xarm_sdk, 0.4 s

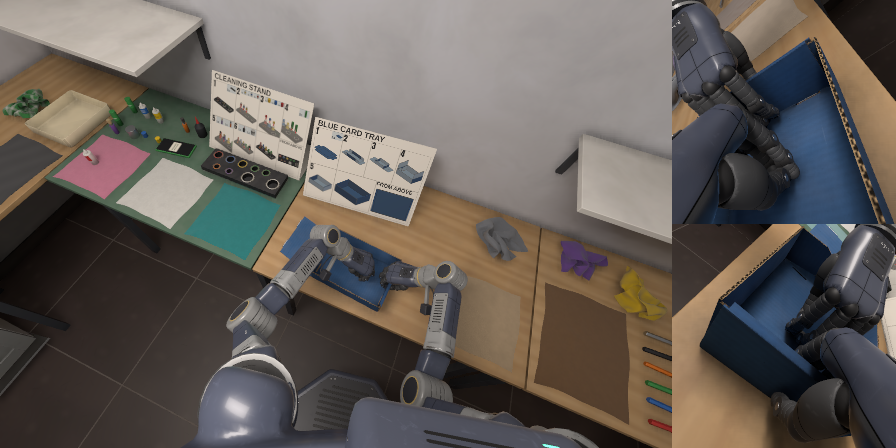R 477 -31 19, 1 4 -100, 20 98 4, 3, tips 17 46 120, 20 65 125, 4 64 125, -13 64 121, -28 63 109. L 488 75 15, 1 -8 -100, 6 99 -8, 0, tips 13 -52 120, 21 -50 123, 3 -53 124, -12 -55 122, -28 -57 109. Base. Camera 96 121 1004, 50 7 -86, 22 -98 5
right.set_servo_cartesian([476.6, -31.4, 19.0, 177.6, 0.3, 168.3])
right.set_gripper_position(27)
right.move_thumb(16.8, 46.5, 120.2)
right.move_index(20.3, 64.8, 125.0)
right.move_middle(4.5, 64.2, 125.2)
right.move_ring(-12.6, 63.6, 121.3)
right.move_little(-27.6, 62.6, 109.1)
left.set_servo_cartesian([488.1, 74.7, 15.3, -175.2, 0.6, 176.5])
left.set_gripper_position(0)
left.move_thumb(12.6, -52.0, 120.1)
left.move_index(20.6, -49.5, 123.4)
left.move_middle(3.5, -53.3, 123.8)
left.move_ring(-12.4, -54.5, 121.9)
left.move_little(-28.0, -56.9, 109.4)
base.move(0.0, 0.0, 0.0)

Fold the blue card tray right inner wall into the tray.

right.set_servo_cartesian([476.9, -33.7, 7.4, 178.0, -0.2, 167.7])
right.set_gripper_position(0)
right.move_thumb(19.4, 66.0, 109.3)
right.move_index(19.9, 46.7, 118.2)
right.move_middle(3.9, 54.5, 121.2)
right.move_ring(-12.5, 60.6, 120.4)
right.move_little(-27.2, 60.6, 109.1)
left.set_servo_cartesian([486.0, 77.6, -4.7, -176.4, 0.3, 176.4])
left.set_gripper_position(118)
left.move_thumb(14.8, -39.9, 124.2)
left.move_index(19.6, -80.5, 128.4)
left.move_middle(4.1, -54.1, 125.1)
left.move_ring(-12.4, -54.0, 121.9)
left.move_little(-27.9, -56.4, 109.4)
base.move(0.1, 0.0, 0.0)
